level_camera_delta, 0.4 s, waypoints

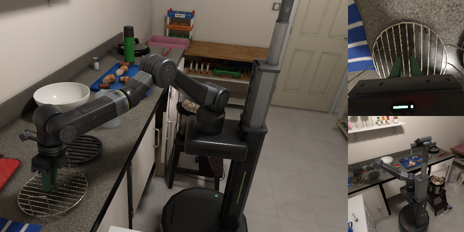R -355 617 598, -13 98 -14, 17 16 97, 22. Base. Camera 1640, 3 50 86, 100 -6 0

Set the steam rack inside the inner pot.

R498520498500501500501 B500500500
